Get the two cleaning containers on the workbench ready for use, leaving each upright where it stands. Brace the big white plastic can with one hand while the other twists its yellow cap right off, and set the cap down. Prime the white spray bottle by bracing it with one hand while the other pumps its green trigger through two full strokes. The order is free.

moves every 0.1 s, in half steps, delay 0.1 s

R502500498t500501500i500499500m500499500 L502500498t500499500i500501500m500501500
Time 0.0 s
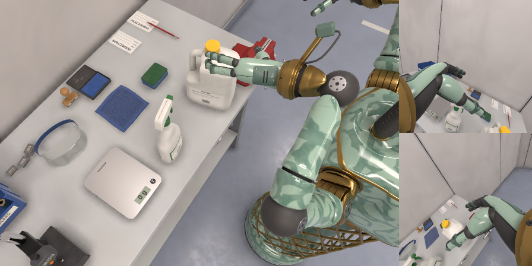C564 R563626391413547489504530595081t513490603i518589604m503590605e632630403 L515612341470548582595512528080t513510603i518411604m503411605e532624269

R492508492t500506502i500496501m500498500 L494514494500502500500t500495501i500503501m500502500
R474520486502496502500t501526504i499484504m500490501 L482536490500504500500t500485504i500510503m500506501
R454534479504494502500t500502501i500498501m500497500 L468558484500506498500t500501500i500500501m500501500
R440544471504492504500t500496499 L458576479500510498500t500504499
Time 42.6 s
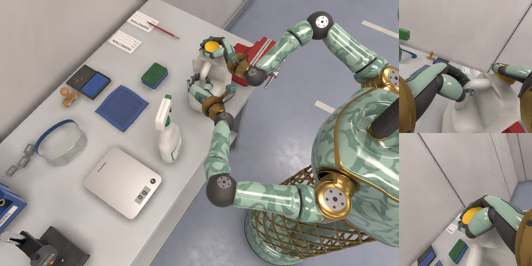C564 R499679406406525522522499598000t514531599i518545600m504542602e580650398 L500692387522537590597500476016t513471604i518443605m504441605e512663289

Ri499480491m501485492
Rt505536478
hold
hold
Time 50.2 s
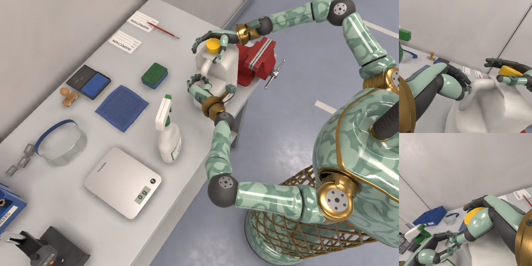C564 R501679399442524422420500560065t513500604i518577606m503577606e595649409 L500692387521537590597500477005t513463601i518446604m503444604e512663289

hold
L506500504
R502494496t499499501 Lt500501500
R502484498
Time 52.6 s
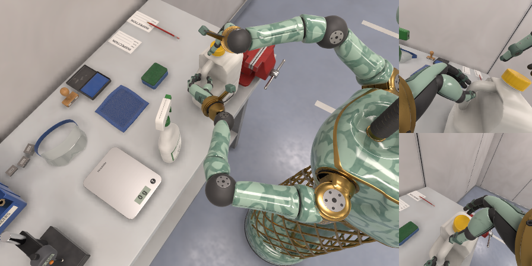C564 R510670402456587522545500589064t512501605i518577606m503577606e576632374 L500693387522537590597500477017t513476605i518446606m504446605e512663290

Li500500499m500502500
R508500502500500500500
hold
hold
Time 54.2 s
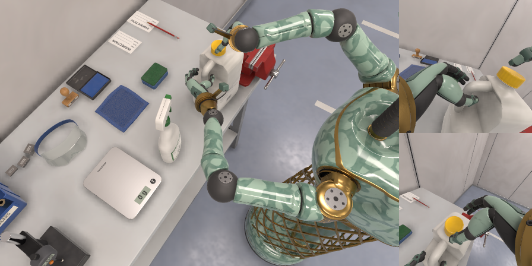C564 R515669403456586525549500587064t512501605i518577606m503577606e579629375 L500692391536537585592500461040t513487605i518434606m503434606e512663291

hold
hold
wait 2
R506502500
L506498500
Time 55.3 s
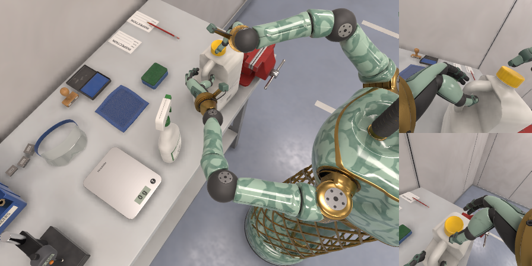C564 R515670403456586525549500587064t512501605i518577606m503577606e579629375 L500693391537537585592500461040t513487605i518434606m503434606e512663292

Lt500497500i500504500m500503500
Lt500492499i500505499m500503499
Lt500495500i500507500m500506500
Li500505500m500505500
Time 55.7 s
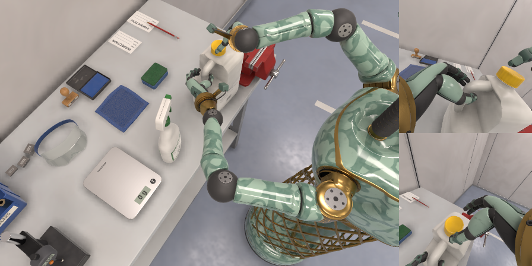C564 R515670403456586525549500587064t512501605i518577606m503577606e579629375 L500693391537537585592500460028t513480604i518440605m503439605e512663292

Lt500497500i500505500m500505500
Lm500501499
Lt501492498i500506499m500503499
Lt501486496i499509497m500504498
Lt501484495i499510497m500505498
Lt501484495i499511496m500506498
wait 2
R498516504t500502500i499497500m500495500
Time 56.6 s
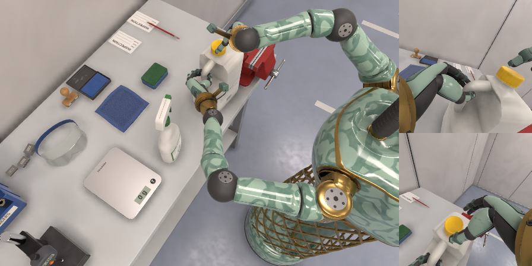C564 R515670403456586525549500587064t512501605i518577606m503577606e579629375 L500693391537537585592500460018t512476604i517446605m503444605e512663292

R492532508
R492530508m500495500
R494522504t500502500i500498500m500495500
R498514502i500498500m500495500
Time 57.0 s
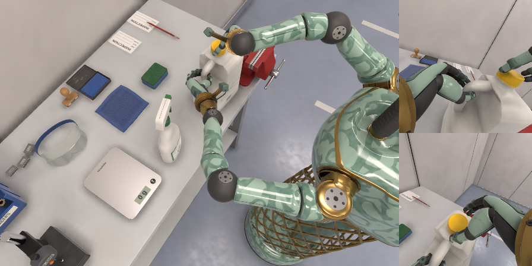C564 R513675405456587525549500587059t513503605i517575606m503573606e577632376 L500693391537537585592500460018t512476604i517446605m503444605e512663292

R502508502i500498500m500495500
R504504502500500500500t500502500i500498500m500495500
Ri500498500m500494500
Ri500497500m500494500
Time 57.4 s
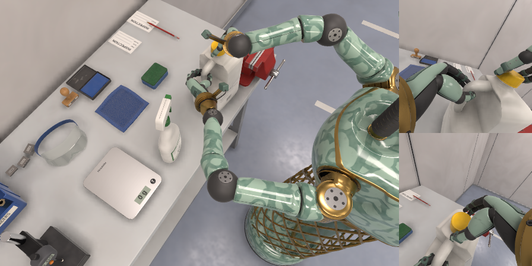C564 R512677405456587525549500587053t513504605i517573606m503567606e576633376 L500693391537537585592500460018t512476604i517446605m503444605e512663292

Rt500502499m500499499
Ri500497499m500500499
R504500498500496500500t500503499i500497499
R504500500500476500500t500505500i500496500
R506498502500456500500t500506500i500495500
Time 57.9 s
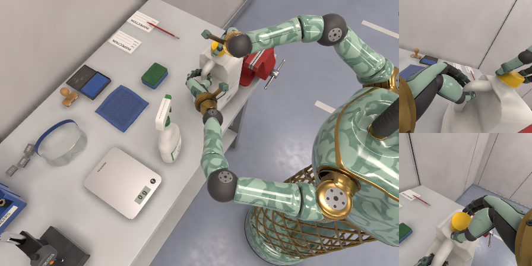C564 R512677405456587524548500588047t513507604i517568605m503565605e576633376 L500693391537537585592500460018t512476604i517446605m503444605e512663292

R508498504500446500500t500506500m501500500
R506500504500444500500t499500500i500498500
R506500502498444500500t500512499i500494499m500496499
R506500502498444500500t500523496i500486497m500492498
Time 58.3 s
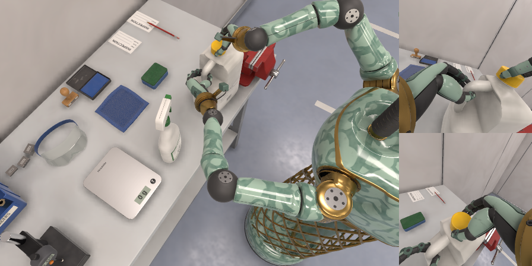C564 R512677405451587507513500599044t514509604i517565605m504566605e586627385 L500693391537537585592500460018t512476604i517446605m503444605e512663292

R504500504500444500500t501531492i500480495m500489497
R504498502500444500500
R506498502500444500500t500530492i499479495m500489497
R504498502500444502500
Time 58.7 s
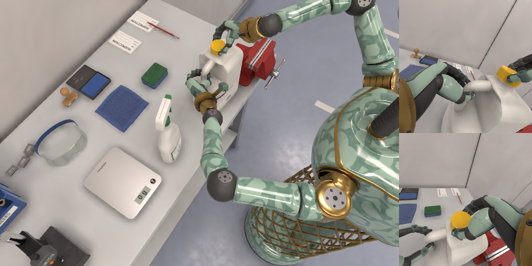C564 R512677406453587485470500595040t514512604i518565605m503565605e596628395 L500693391537537585592500460018t512476604i517446605m503444605e512663291

R504500502500444500500
R504500504500444500500
R502500504500444500500 Lt503484495i500510497
R502500502500444500500
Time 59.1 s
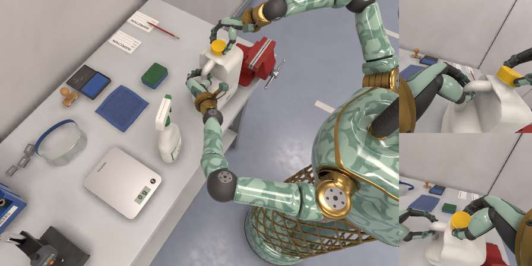C564 R512676405463587467433500574040t514512605i518565605m503565605e601635405 L500692391537537585592500461018t512477604i517447605m503444605e512663291

R504500502498444500500
R506500502498448500500
R506500500498466500500
R508502498
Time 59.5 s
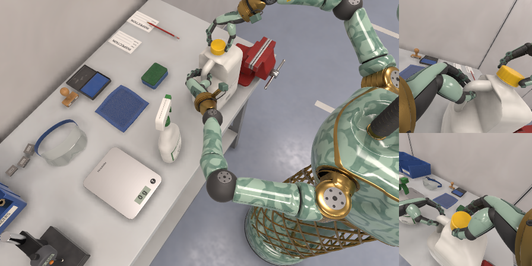C564 R511676406479587455409500542040t514512604i517565605m503565605e598646409 L500693391537537585592500461018t513477604i518447605m503444605e512663291

hold
hold
Rt499523495i500484497m501491498
Rt500508499i500494499m500497499
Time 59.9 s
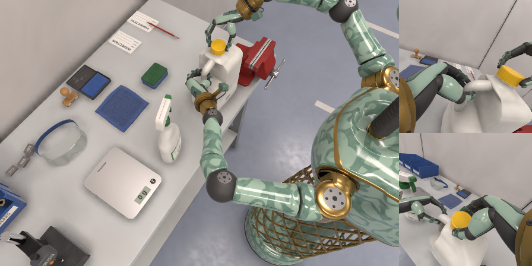C564 R512676406481587454407499536040t514512604i517565605m503565605e597647409 L500692391537537585592500461018t513477604i518447605m503444605e512663291

Rt500499500i500501500m500501500
Rt500498500i499502500m500502500
Rt500496500i499502500m500502500
Rt500495500i500503500m500503500
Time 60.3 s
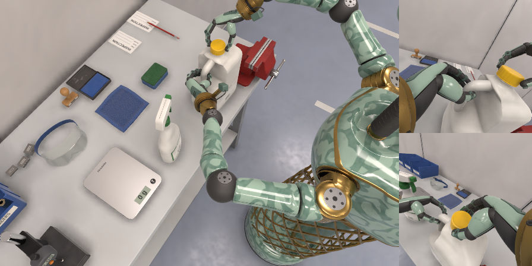C564 R512676406481587454407499536044t514511605i518568605m503568605e597647409 L500692391537537585592500461018t513476604i518446605m503444605e512663291

Rt500489500i500511500m500511500
Rt499491500i500511500m500512500
Rt499495500m500509500
R506500498i500500499m500501500
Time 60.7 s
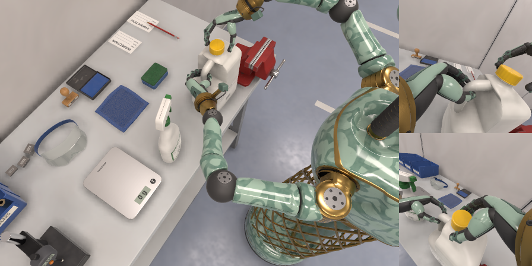C564 R512676406482586453407500536063t514502605i518578606m503578605e597647409 L500693391536537585592500461018t513476604i518446605m503444605e512663291

Ri500497500m500497500
hold
hold
hold
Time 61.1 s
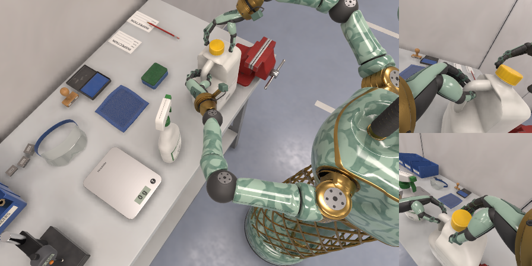C564 R512676406482586453407500536065t513501605i518578605m503578605e597647409 L500693391536537585592500461018t513476604i518446605m503444605e512663291

R506500500
R508494504
R510486506
R512474512 Lt501484495m501504499
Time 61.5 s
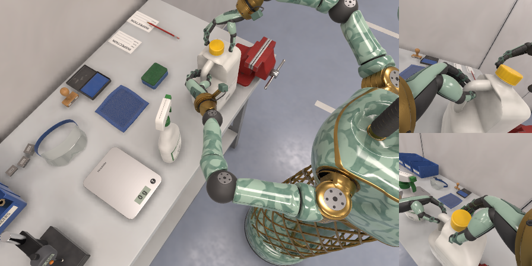C564 R512676406482586453407500536064t513501605i518578605m503578605e597647409 L500693391536537585592500461018t513476604i518446605m503444605e512663291

R514468516500506500500
R514474508502532500500
R514484494502560500500
R514488488500574500500
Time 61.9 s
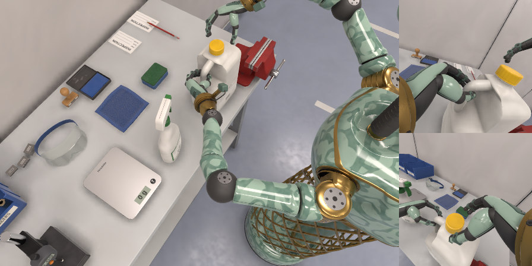C564 R513670409477587456411500546064t513501605i518578605m503578605e599644409 L500693391536537585592500461018t513476604i518446605m504444605e512663291

R514492486498576500500
R512494486498576502500
R510496488500576502500
R508498488500576500500e451460429
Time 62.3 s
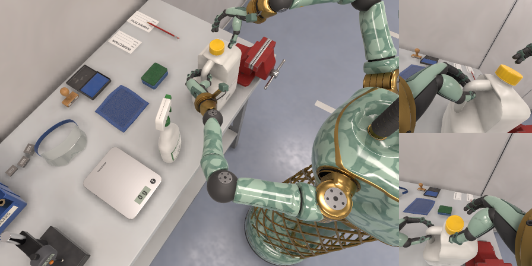C564 R514668406457587475449500586064t513501605i518578605m503578605e603630401 L500693391536537585592500461018t513476604i518446605m504444605e512663291

R508500488498576500500
R508502488498576502500
R508506488500576502500
R508508490500576500500
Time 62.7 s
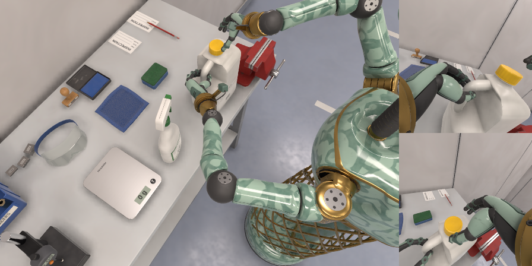C564 R515668405450587503505500600064t513501605i518578605m503578605e592623385 L500693391536537585592500461018t513476604i518446605m504444605e512663291

R508508490500570500500
R508508492498542502500
hold
R510500504500502500500
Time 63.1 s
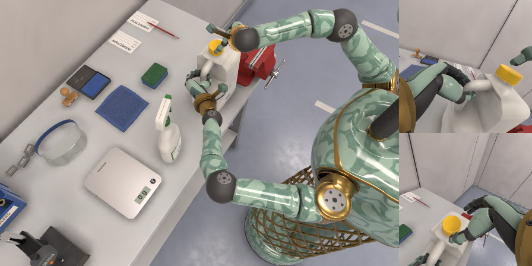C564 R515669403457587525550500587064t513501605i518578605m503578605e580628375 L500693391536537585592500461018t513476604i518446605m504444605e512663292

hold
hold
R492518506t500504500i500496500m500496500
R480534510i500495500m500495500
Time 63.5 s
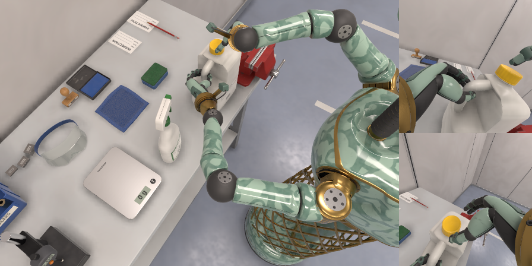C564 R516669403457587525551500586064t513501605i518578605m503578605e579628374 L500693391536537585592500461018t513476604i518446605m504444605e512663292

R484532510t500504500m500495500
R492522508t500504500i500495500m500495500
R500514506t500504500i500495500m500495500
R504510504t500504500i500495500m500495500
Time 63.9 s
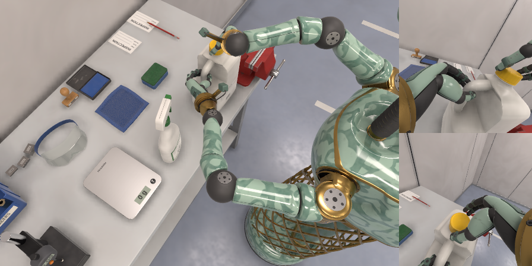C564 R511675405457587525551500586054t513505605i518572605m503572605e575634375 L500693391537537585592500461018t513476604i518446605m504444605e512663292

Rt500504500i500495500m500495500
Rt500504500i500495500m500495500
Rt500504500i500495500m500495500
Rt500499500i500495500m500499500
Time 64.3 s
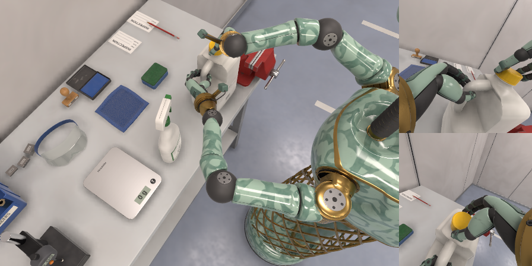C564 R510677406457587525551500586044t513509605i518566605m503566605e574635375 L500693391536537585592500461018t513476604i518446605m504444605e512663292

Rt500506499i500497499m500498499
R508500500500496500500t501518497i500490498m500495498
R508500502500476500500t502530493i499484496m500491497
R510498504500454500500t501530493i499482496m501490498
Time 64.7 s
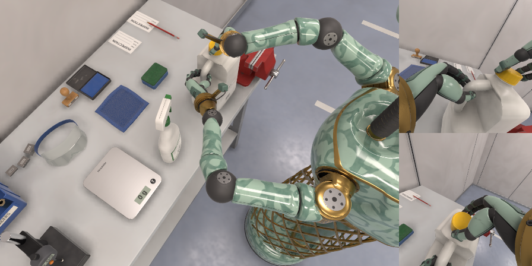C564 R510677406457587525550500587042t513510604i518564605m503565605e575634375 L500693391536537585592500461018t513476604i518446605m504444605e512663291

R512498504500446500500t501530492i499480495m501488497
R510500504500444500500t501530492
R508500504498442500500i500480495
R506500504498442500500
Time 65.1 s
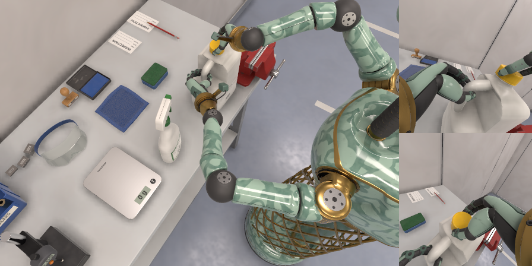C564 R511677406451587508514499599040t514512604i517564605m503564605e585627383 L500693391537537585592500461018t513476604i518446605m504444605e512663292

R504500504500444502500
R504500504500444500500
R506500504500444500500
R506500504500444500500
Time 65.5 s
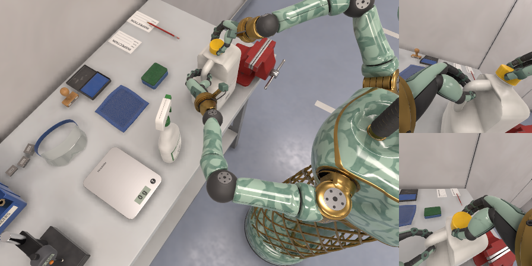C564 R510677406452587486472500596040t514512604i518563605m504564605e595628394 L500692391537537585592500461018t513476604i518446605m504444605e512663291

R506500504500444500500
R504500506500444500500
R504502506498444500500
R504502504498442500500
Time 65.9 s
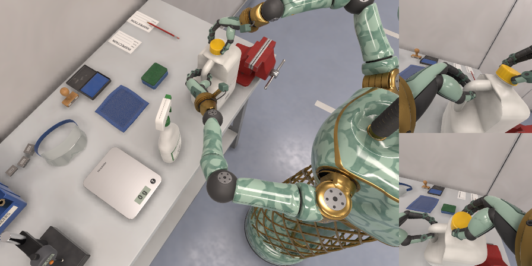C564 R510676406463587468435500576040t514512604i518563605m504564605e600635404 L500692391537537585592500461018t513476604i518446605m504444605e512663291

R504500502500442500500
R504500502500448500500
R506500500498466502500
R508500498
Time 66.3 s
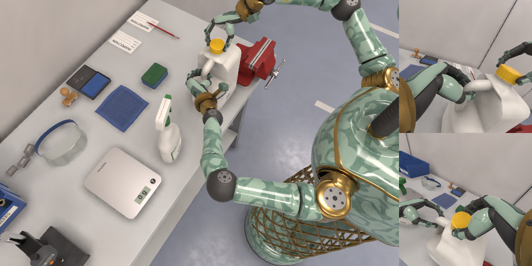C564 R510676406479587455410500543040t514512604i518563605m504564605e597646408 L500693391537537585592500461018t513477604i518446605m504444605e512663291

hold
hold
Rt500516497i499490498m500494499
Rt501500500i500500501m500499500
